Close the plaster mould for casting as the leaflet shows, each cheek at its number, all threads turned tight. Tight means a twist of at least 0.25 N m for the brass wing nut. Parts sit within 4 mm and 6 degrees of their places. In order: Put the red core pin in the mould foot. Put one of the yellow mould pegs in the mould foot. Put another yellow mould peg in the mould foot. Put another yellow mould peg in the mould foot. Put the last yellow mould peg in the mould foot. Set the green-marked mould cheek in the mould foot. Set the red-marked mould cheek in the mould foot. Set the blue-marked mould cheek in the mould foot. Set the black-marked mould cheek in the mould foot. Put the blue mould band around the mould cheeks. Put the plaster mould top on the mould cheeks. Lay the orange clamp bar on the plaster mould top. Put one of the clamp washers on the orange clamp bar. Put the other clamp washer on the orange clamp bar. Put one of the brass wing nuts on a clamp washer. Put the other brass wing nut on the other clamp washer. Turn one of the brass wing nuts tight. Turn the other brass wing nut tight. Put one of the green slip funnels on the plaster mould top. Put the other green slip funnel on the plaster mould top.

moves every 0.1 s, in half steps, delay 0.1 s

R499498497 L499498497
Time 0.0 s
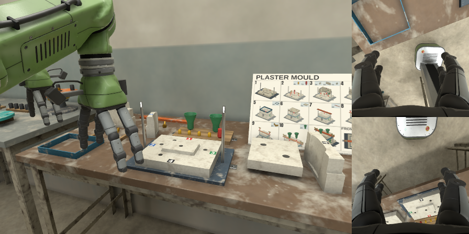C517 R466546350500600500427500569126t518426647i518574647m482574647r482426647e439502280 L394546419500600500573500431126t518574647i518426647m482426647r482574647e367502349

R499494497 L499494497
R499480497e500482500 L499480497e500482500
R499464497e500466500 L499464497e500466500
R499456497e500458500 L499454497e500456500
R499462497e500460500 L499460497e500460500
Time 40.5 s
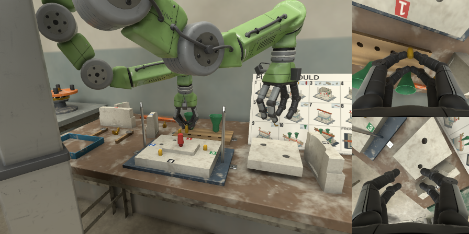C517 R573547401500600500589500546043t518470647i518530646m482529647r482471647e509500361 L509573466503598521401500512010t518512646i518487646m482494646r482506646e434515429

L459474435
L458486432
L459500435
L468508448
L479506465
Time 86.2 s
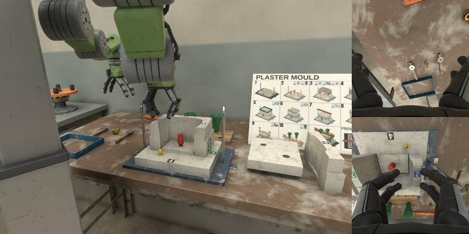C517 R493550431500600499406500534043t518470646i518529646m482529646r482471646e490501355 L426551526500600500575500434126t518598629i518401631m482402632r482598631e428491449

R616494482500490500500
R621496482
R621498482501496498500
R622500480
R622502476
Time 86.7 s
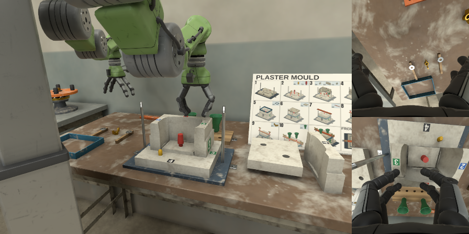C517 R523549426499600500404499528043t518470646i518529646m482529646r482471646e493499357 L426551526500600500575500434126t518598629i518401631m482402632r482598631e428491449

R620506471
R618510465499502497500
R617514463
R616516460
R615518455
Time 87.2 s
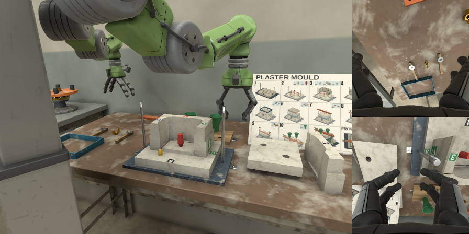C517 R554552418499600500404499529043t518470646i518529646m482529646r482471646e504499363 L426551526500600500575500434126t518598629i518401631m482402632r482598631e428491449

R612518451
R611518448
R609518447e563488509
R608518445e568484507
R606516446501498498500
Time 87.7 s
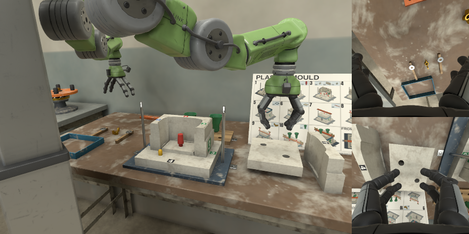C517 R583557405499600500404499528043t518470646i518529646m482529646r482471646e520496366 L426551526500600500575500434126t518598629i518401631m482402632r482598631e428491449

R596514452
R582512461
R559510471
R538506481
R519502489
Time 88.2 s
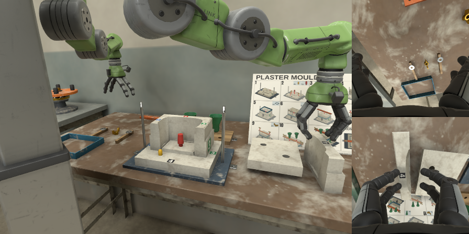C517 R605561395498600500404498528043t518470646i518529646m482529646r482471646e534493366 L427551526500600500575500434126t518598629i518401631m482402632r482598631e428491449

R504498496499500497500
hold
hold
hold
R500500500
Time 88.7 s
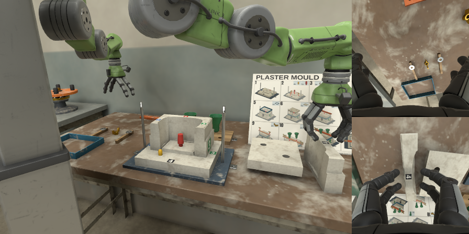C517 R606561394500600500404500528043t518470646i518529646m482529646r482471646e534493366 L426551526500600500575500434126t518598629i518401631m482402632r482598631e428491449

R501506503
R500518504
R500530504501498498500
R500536500
R500534500t500504500i500496500m500495500r500505500
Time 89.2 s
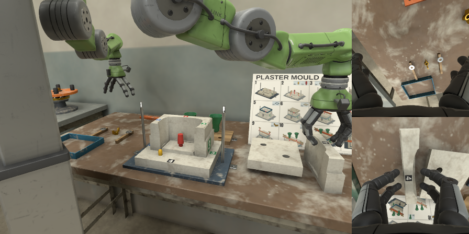C517 R607567395500600500404500527043t518470646i518529646m482529646r482471646e535495367 L426551526500600500575500434126t518598629i518401631m482402632r482598631e428491449

R499530497
R496522498t500504500
Rt500504500i500496500m500495500r500505500
Rt500504500i500496500
R499498497t500504500m500496500r500505500
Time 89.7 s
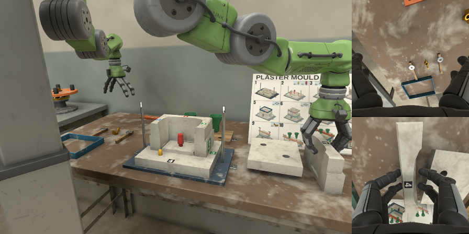C517 R607571395500600500404500527031t518476646i518524646m482523646r482477647e535496367 L427551526500600500575500434126t518598629i518401631m482402632r482598631e428491449

Rt500499500i500496500m500496500r500499500
Rm500496500
Ri500496500m500496500
Ri500496500m500496500
Rm500496501
Ri500496501m500496501
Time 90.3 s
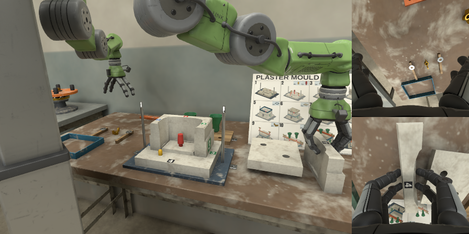C517 R606572395500600500404500527026t518475646i518518646m482516646r482476647e535496367 L426551526500600500575500434126t518598629i518401631m482402632r482598631e428491449

Ri500496501m500495500
Ri500496500m500498499
Ri500494500m500499499
R501492498i500498499m500496499r500502500
R501478498t501514496i500479490m500478490r500521493
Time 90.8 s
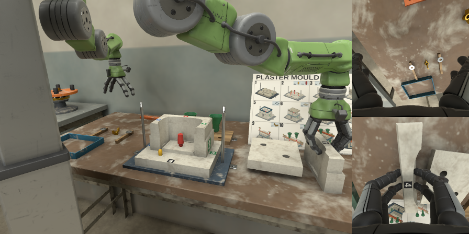C517 R606571395500600500404500527022t518475646i518514647m482514647r482475647e535496367 L426551526500600500575500434126t518598629i518401631m482402632r482598631e428491449

R496458498500506500500t501527488i500463476m500461476r500539480
R493438496500514500500t500535482i500455465m500454464r500549469
R480422504500522500500r500548469
R460418513500532500500t500533482i500456466
R435430528500538500500
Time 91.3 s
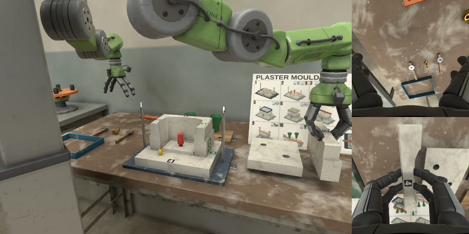C517 R603557396500600500409500541016t518479645i518511646m482511646r482478646e531494366 L427551526500600500575500434126t518598629i518401631m482402632r482598631e428491449

R414446542500540500500
R398464547502540501500
R391472544502540501500e431510495
R385476528499542502500e428508484 Le501498503
R382474508499544502500
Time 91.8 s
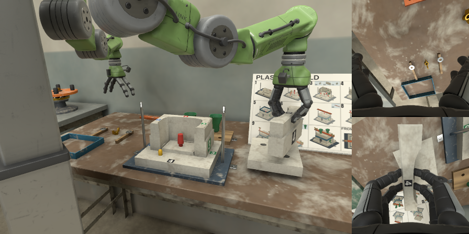C517 R577548406501600500430501571016t519479645i518511646m482511646r482478646e512497364 L426551526500600500575500434126t518598629i518401631m482402632r482598631e428491449

R382474486501544503500
R387472466501546503500
R391474454501546503500
R390478452501548503500
R386486459499550502500e420502431
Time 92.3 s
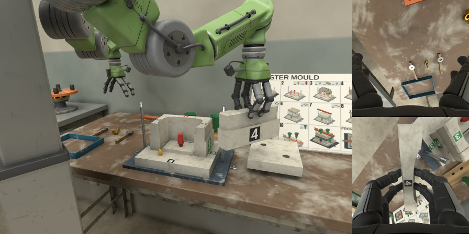C517 R548543398500600501464499593016t519479645i518511646m482511646r482478646e490499350 L426551526500600500575500434126t518598629i518401631m482402632r482598631e428491449

R385498471499550502500e432502430
R382510490499550502500
R382520508499550502500
R385526523499548502500
R393530536501546503500
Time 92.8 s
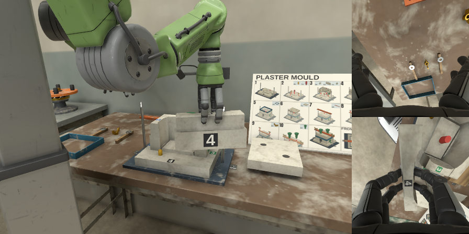C517 R518547398501600500508500600016t519479645i518511646m482511646r482478646e480504333 L426551526500600500575500434126t518598629i518401631m482402632r482598631e428491449

R405528542501540503500
R419524545501534503500
R439518541501526503500
R457512532502518501500e515510519
R475504519502512501500
